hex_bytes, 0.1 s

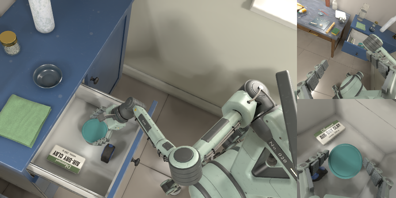R -44 1166 438, -60 80 -11, -17 0 98, 106. L 329 734 26, -71 65 26, -5 -42 91, 116. Camera 1234, 14 88 45, 99 -15 0

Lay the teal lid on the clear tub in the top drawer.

800800800800800800000800800800800800800000
